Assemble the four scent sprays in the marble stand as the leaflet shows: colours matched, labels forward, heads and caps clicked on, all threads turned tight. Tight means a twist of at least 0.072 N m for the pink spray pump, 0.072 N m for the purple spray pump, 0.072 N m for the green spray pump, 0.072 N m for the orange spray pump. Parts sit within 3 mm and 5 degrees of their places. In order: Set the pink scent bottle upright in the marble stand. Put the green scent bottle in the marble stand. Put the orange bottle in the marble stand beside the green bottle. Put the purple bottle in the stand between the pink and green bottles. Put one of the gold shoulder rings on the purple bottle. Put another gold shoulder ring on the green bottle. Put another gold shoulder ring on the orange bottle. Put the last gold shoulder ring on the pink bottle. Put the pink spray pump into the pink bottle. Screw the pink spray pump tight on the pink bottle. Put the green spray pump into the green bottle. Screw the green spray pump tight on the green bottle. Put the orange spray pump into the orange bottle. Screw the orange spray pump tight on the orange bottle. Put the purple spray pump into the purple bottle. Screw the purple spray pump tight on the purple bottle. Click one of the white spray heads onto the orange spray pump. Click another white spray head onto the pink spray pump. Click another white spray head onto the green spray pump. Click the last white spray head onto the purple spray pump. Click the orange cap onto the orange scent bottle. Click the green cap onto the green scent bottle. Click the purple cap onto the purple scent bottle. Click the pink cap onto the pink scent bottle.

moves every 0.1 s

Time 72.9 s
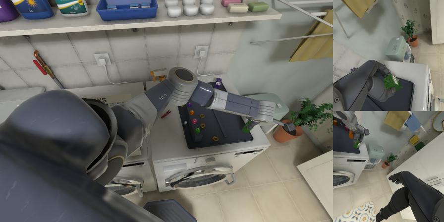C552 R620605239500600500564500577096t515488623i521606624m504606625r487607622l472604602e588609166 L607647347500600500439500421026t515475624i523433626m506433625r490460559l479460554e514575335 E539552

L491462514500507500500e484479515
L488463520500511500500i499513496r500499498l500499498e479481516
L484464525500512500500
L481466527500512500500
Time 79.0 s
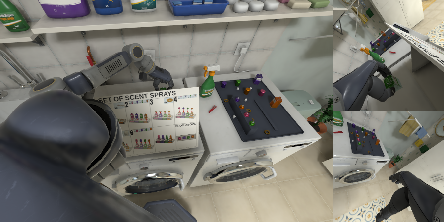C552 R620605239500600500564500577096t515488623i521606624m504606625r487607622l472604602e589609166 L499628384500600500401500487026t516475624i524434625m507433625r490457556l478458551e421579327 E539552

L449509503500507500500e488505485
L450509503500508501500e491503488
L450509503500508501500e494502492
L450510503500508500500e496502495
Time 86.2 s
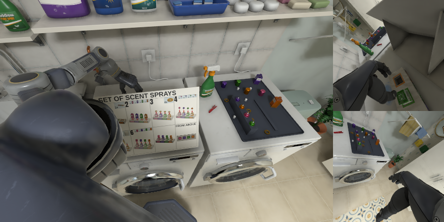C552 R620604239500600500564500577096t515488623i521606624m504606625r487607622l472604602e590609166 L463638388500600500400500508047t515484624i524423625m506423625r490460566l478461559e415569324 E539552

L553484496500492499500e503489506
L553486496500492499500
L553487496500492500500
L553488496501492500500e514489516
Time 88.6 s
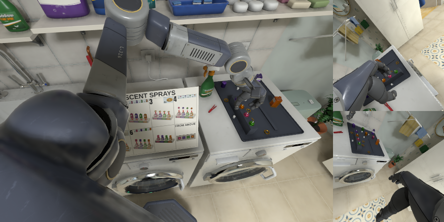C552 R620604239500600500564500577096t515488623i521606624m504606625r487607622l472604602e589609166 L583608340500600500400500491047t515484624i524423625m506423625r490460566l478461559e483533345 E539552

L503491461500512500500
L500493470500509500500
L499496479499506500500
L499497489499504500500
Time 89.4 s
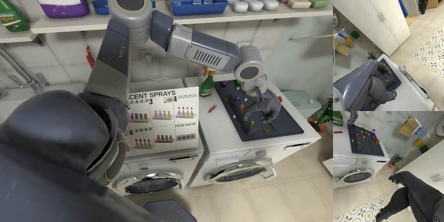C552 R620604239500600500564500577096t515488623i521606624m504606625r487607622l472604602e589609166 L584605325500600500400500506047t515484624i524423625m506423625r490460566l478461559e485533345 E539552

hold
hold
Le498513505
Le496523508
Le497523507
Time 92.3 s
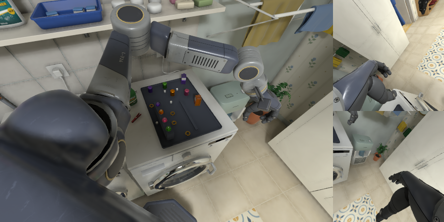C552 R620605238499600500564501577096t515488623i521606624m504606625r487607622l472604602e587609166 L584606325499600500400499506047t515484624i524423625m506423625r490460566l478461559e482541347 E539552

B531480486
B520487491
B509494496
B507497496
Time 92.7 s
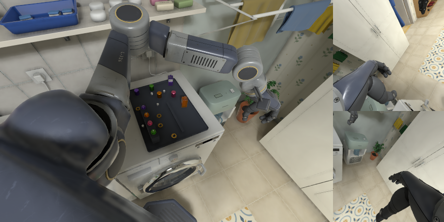C552 R619605238499600500564500577096t515488623i521606624m504606625r487607622l472604602e586609166 L583606325499600500400499506047t515484624i524423625m506423625r490460566l478461559e481540347 E539552

B516493493
B528486488
B538481484
B545477481
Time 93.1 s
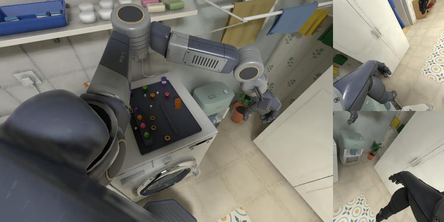C551 R621604239501600500564500577096t515488623i521606624m504606625r487607622l472604602e592609167 L585605326501600500400501506047t515484624i524423625m506423625r490460566l478461559e486541349 E539552

B549475480
B549475480
B545478481
B539481483
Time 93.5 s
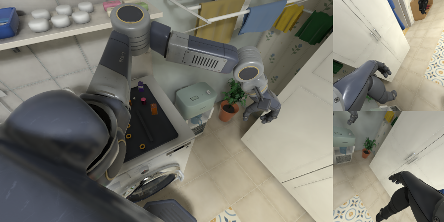C552 R620605238500600500564500577096t515488623i521606624m504606625r487607622l472604602e587609166 L584606325500600500400500506047t515484624i524423625m506423625r490460566l478461559e482541347 E539552

B530485487
B520490492
hold
hold
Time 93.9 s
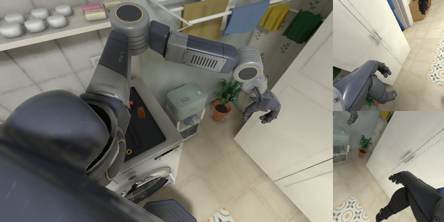C552 R619605238499600500564500577096t515488623i521606624m504606625r487607622l472604602e586609165 L583606325499600500400499506047t515484624i524423625m506423625r490460566l478461559e481540347 E539552

hold
hold
hold
hold
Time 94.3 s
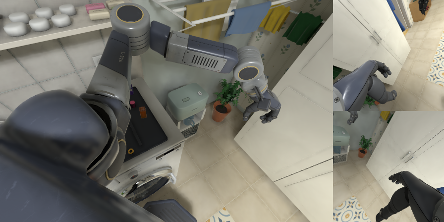C552 R620604239500600500564500577096t515488623i521606624m504606625r487607622l472604602e590609167 L584605325500600500400500506047t515484624i524423625m506423625r490460566l478461559e484541348 E539552

hold
hold
hold
hold
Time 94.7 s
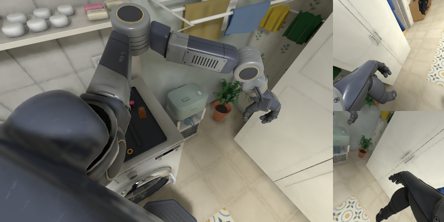C552 R620604239500600500564500577096t515488623i521606624m504606625r487607622l472604602e589609166 L584606325500600500400500506047t515484624i524423625m506423625r490460566l478461559e483541348 E539552

L490500504500502500500
L481501508500505500500
L470502513500507500500
L462501516500509500500e462514504
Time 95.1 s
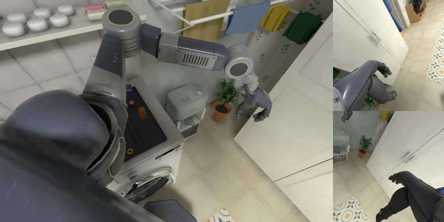C552 R620605239500600500564500577096t515488623i521606624m504606625r487607622l472604602e588609166 L577606329500600500401500513047t515484624i524422625m506423625r490460566l478461559e475544349 E539552

L455503519500512500500e457516501
L451504520500514500500e454521498
L449506521500514500500e453525495
L449507522499514500500e457524492
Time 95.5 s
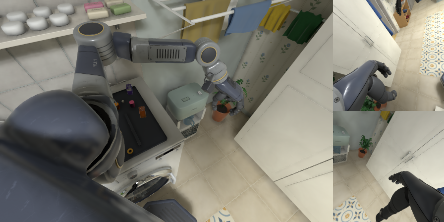C552 R620604239500600500564500577096t515488623i521606624m504606625r487607622l472604602e590608166 L557607338501600501405500531047t515484624i524422625m506423625r490460566l478461559e455552349 E539552

L449508522499515501500e464523491
L449510521500516501500e469521489
L450512521500516501500e472517488
L450513521500516501500e478515489
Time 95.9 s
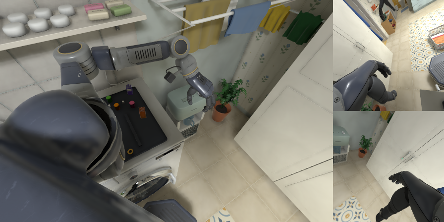C552 R620605239500600500564500577096t515488623i521606624m504606625r487607622l472604602e589609166 L535612347501600500415501552047t515484624i524422625m506423625r490460566l478461559e440562344 E539552

L450514521500517501500e483514490
L450516521500517501500e486511491
L451518520500517501500e491507494
L451519520500517501500e493506495
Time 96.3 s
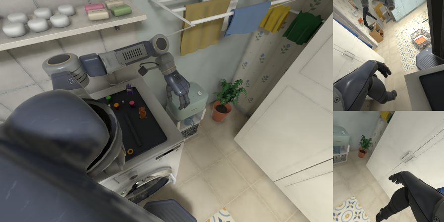C552 R620604239500600500564500577096t515488623i521606624m504606625r487607622l472604602e589609166 L514619357501600500431501572047t515484624i524422625m506423625r490460566l478461559e433567339 E539552

L452520520500518501500e497506497
L452521519500518501500e499504499
L453523519500518501500e502503501
L453523519501518502500e504504502
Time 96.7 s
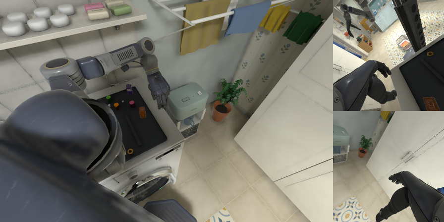C552 R620604239500600500564500577096t515488623i521606624m504606625r487607622l472604602e589608166 L493628366501600499452501588047t515484624i524422625m506423625r490460566l478461559e431569338 E539552

L457523518501517502500e506504503
L462523515500515501500e508504505
L470522512500512501500
L478519509501508501500
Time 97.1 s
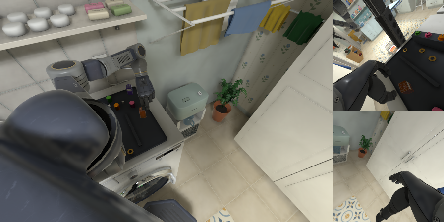C552 R620604239500600500564500577096t515488623i521606624m504606625r487607622l472604602e589609166 L477638373501600499473501596047t515484624i524422625m506423625r490460566l478461559e433571339 E539552

L487514504501505501500
L494509501
L498504500
hold
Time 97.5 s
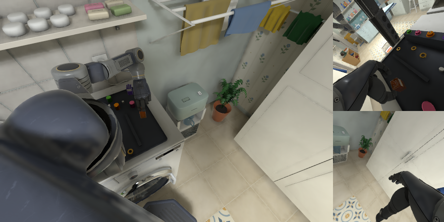C552 R620604239500600500564500577096t515488623i521606624m504606625r487607622l472604602e589609166 L473643374500600500477500597047t515484624i524422625m506423625r490460566l478461559e434573339 E539552

hold
hold
hold
L500504498500501500500
L500509498500502500500
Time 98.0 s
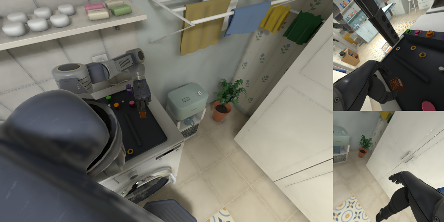C552 R620604239500600500564500577096t515488623i521606624m504606625r487607622l472604602e589609166 L473645374500600500478500598047t515484624i524422625m506423625r490460566l478461559e434573339 E539552

L500515498500502500500
L500518498500502500500
L500517498e506506502
L500514499
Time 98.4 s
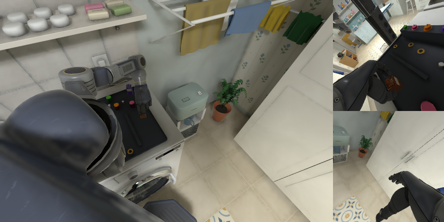C552 R620604239500600500564500577096t515488623i521606624m504606625r487607622l472604602e589609166 L473652374500600500481500598047t515484624i524422625m506423625r490460566l478461559e437577339 E539552

L499509499
L499505499
L499502499
hold
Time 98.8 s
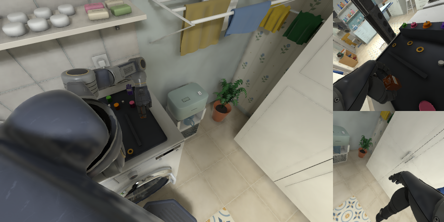C552 R620604239500600500564500577096t515488623i521606624m504606625r487607622l472604602e589609166 L473654374500600500481500598047t515484624i524422625m506423625r490460566l478461559e438578339 E539552

hold
Lt500496500i500504500m500504500
Lt500495500i500505500m500505500
Lm500505500
Lt500496500i500504500m500505500
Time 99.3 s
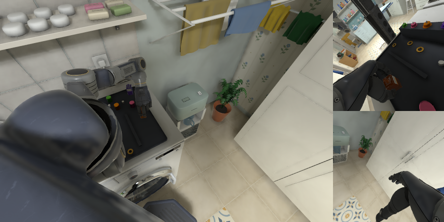C552 R620604239500600500564500577096t515488623i521606624m504606625r487607622l472604602e589609166 L473654374500600500481500598037t515480624i524427625m506428625r490460566l478461559e438578339 E539552

Lt500496500i500504500m500505500
Li500504500m500505500
Lt500496500i500504500m500502500
Lt500496500i500504500m500499500
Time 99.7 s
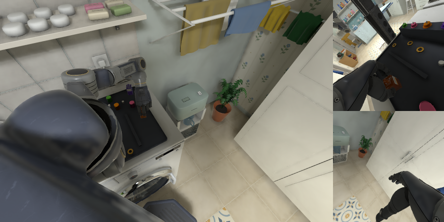C552 R620604239500600500564500577096t515488623i521606624m504606625r487607622l472604602e589609166 L473654374500600500481500598030t515477624i524432625m506432625r490460566l478461559e438578339 E539552

Lt500501500i500502500
Lt500492498i500504499m500506498r500500499l501500499
Lt501482495i499509497m499511496r500500497l501500498
Lt502474492i498512496m499513495l501500497
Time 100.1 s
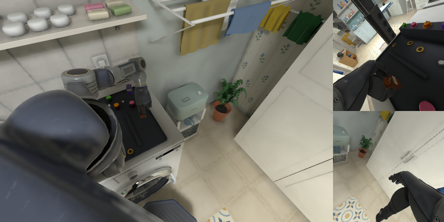C552 R620604239500600500564500577096t515488623i521606624m504606625r487607622l472604602e589608166 L473654374500600500480500598027t515475624i524433625m506433625r490460564l479460558e438578339 E539552

Lr500500497
Li499512497m500512496r500500497l500500498
L500498499i499512497r500500497l500500498
L500495499r500500497l500500498
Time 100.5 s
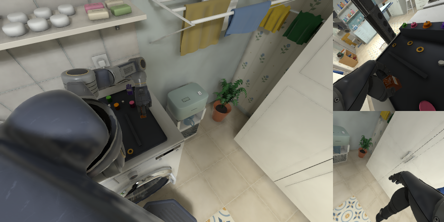C552 R620604239500600500564500577096t515488623i521606624m504606625r487607622l472604602e589608166 L473654374500600500481500598027t515475624i524433625m506433625r490460561l479460555e438578339 E539552

L501490498
L503483495r500499497l500499498
L507476490500501500500
L515471483500502500500e491486498
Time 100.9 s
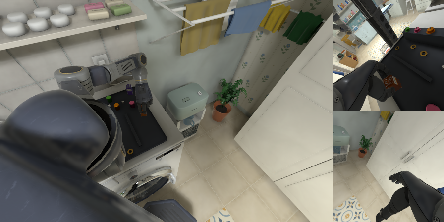C552 R620604239500600500564500577096t515488623i521606624m504606625r487607622l472604602e589609166 L476646371500600500481500598027t515475624i524433625m506433625r490460558l478459553e435575338 E539552

L523470475500503500500r500499499l500499498e491485498
L528470470500503500500e493488498
L530470467500503500500e496492499
L532472465500504500500r499499499e501493502
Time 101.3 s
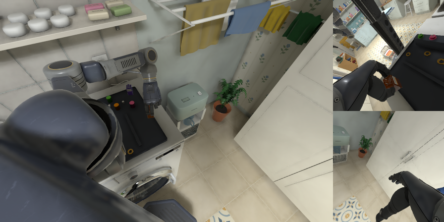C552 R620605239500600500564500577096t515488623i521606624m504606625r487607622l472604602e589609166 L488633358500600501486499599027t515475624i524433625m506433625r490459557l478459551e431570338 E539552

L532474465499504500500e504492504
L532474465499504499500e507491506
L533475464499504499500e511493508
L533476463499504500500e516494510
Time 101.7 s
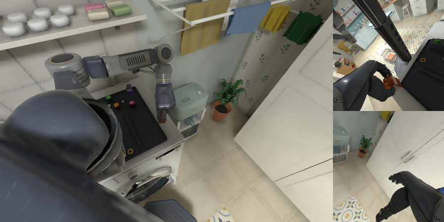C552 R620604239500600500564500577096t515488623i521606624m504606625r487607622l472604602e589609166 L502622343500600500493500600027t515475624i524433625m506433625r490458556l478459551e434566340 E539552

L532476463500505500500e518492511
L530477461500506499500e520493511
L529478460499506499500e523493511
L528478459499507500500e527493512
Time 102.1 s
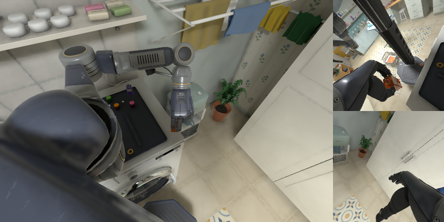C552 R620605239500600500564500577096t515488623i521606624m504606625r487607622l472604602e589609166 L515613326500600500502500600027t515475624i524433625m506433625r490458556l478459551e443564345 E539552

L526479457500508500500e532493512
L525480456500509499500e537492511
L524481455500511499500e541491510
L522482454499512500500e545491507
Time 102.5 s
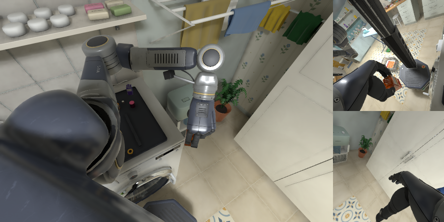C552 R620604239500600500564500577096t515488623i521606624m504606625r487607622l472604602e589609166 L526604306500600501517499598027t515475624i524433625m506433625r490458556l478459551e459559350 E539552

L520483453499512500500e549490504
L518485451500513499500e550490501
L515485451500514499500e552492497
L512487456499513500500e550493493
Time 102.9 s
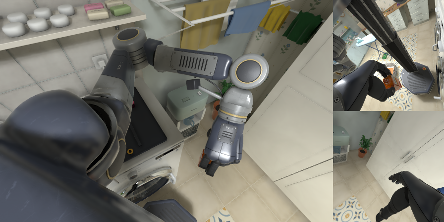C552 R620604239500600500564500577096t515488623i521606624m504606625r487607622l472604602e589609166 L534598285500600501537500593027t515475624i524433625m506433625r490458556l478459551e482554350 E539552

L509490462499511500500e542492491
L507493471500509499500
L504495480500507499500
L501497490499504500500
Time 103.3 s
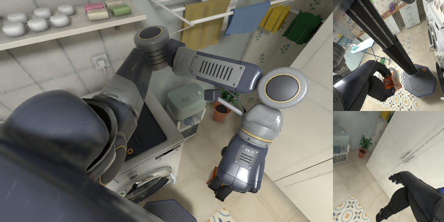C552 R620604239500600500564500577096t515488623i521606624m504606625r487607622l472604602e589609167 L537595274500600500549500587027t515475624i524433625m506433625r490458556l478459551e497552346 E539552

L498499497
hold
hold
hold
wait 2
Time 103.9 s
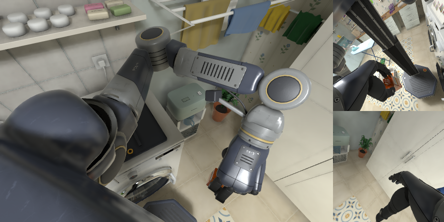C552 R620604239500600500564500577096t515488623i521606624m504606625r487607622l472604602e589609167 L537595274500600500549500587027t515475624i524433625m506433625r490458556l478459551e498552346 E539552

L498500501
hold
hold
hold
hold
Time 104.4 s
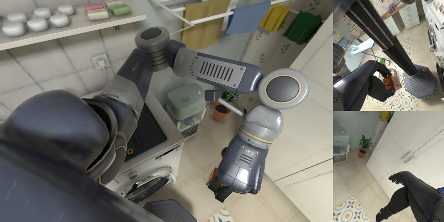C552 R620604239500600500564500577096t515488623i521606624m504606625r487607622l472604602e589609166 L537595274500600500549500587027t515475624i524433625m506433625r490458556l478459551e497552346 E539552

B497501502
B488506507
B476512513
B464518519
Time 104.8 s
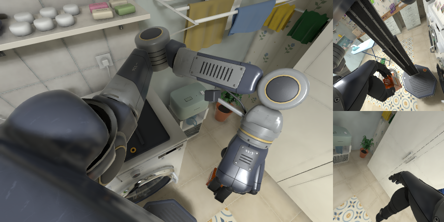C552 R619605238499600500564501577096t515488623i521606624m504606625r487607622l472604602e586609166 L536595274499600500549501587027t515475624i524433625m506433625r490458556l478459551e494552345 E539552

B455522525
B448525529
B446526530
B447526529
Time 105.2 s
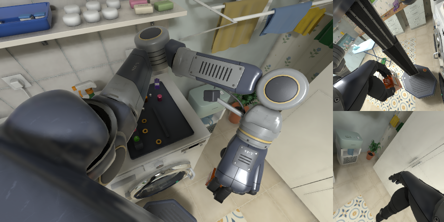C552 R620604238500600500564500577096t515488623i521606624m504606625r487607622l472604602e589609166 L537595274500600500549500587027t515475624i524433625m506433625r490458556l478459551e498552346 E539552

B451524528
B458520524
Lt503476492r500499499 B467516518
B479510512
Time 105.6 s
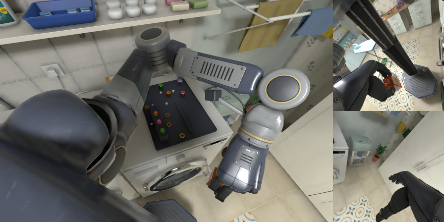C552 R621604239500600500564500577096t515488623i521606624m504606625r487607622l472604602e591609167 L537595274500600500549500587027t515475624i524433625m506433625r490458556l478459551e499552347 E539552

B491505506
B493505504
B485512509
B474520517
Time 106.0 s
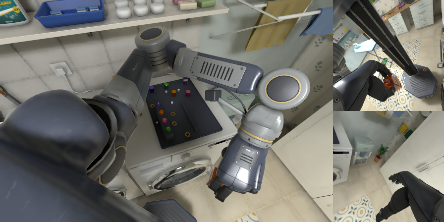C552 R619606239499600500564501577096t515488623i521606624m504606625r487607622l472604602e586608166 L536595274499600500549501587026t516474624i524433625m506433625r490457556l478459551e494552346 E539552

B464528524
B456533528
B452536530
B452536530
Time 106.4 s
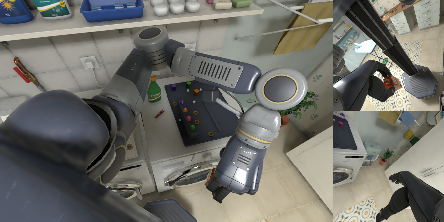C552 R620604238500600500564500577096t515488623i521606624m504606625r487607622l472604602e590609166 L536595274500600500549500587026t516474624i524433625m506433625r490457556l478459551e498552346 E539552

B454534529
B460529526
B468524522
B477517515
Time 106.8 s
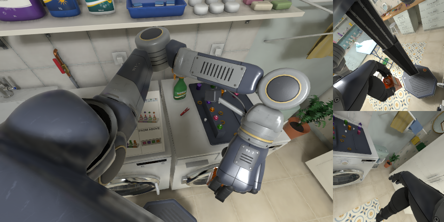C552 R621604239500600500564500577096t515488623i521606624m504606625r487607622l472604602e590609167 L537595274500600500549500587026t516474624i524433625m506433625r490457556l478459551e499552346 E539552

B488509508
hold
hold
hold
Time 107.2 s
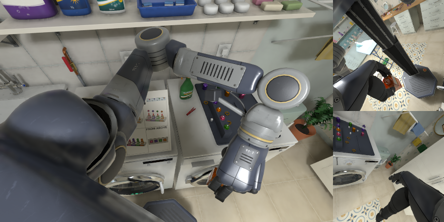C552 R620604239500600500564500577096t515488623i521606624m504606625r487607622l472604602e589609167 L537595274500600500549500587026t516474624i524433625m506433625r490457556l478459551e498552346 E539552

hold
hold
hold
hold
